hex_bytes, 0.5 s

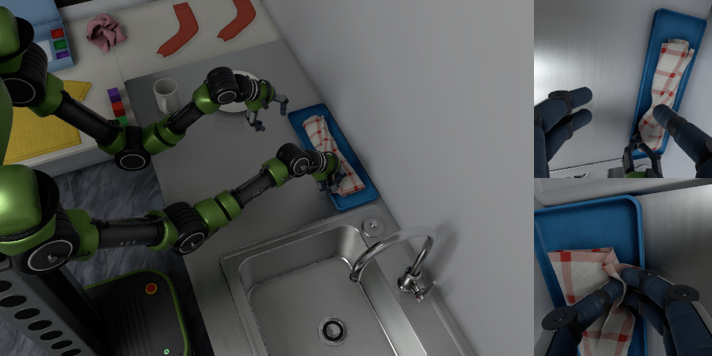R 190 1297 859, 29 95 11, -89 31 -34, 0, tips 0 -8 147, 12 6 148, -12 5 148. L 5 1156 1000, 29 95 12, 87 -31 39, 58, tips 0 38 145, 12 -37 147, -12 -37 146. Base. Camera 1334, -1 83 56, 100 1 0

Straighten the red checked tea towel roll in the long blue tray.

81079D7BF80C7FD801FEE8008F275B80073979480074178A800800800800800800893800800800800800800800800800800800800
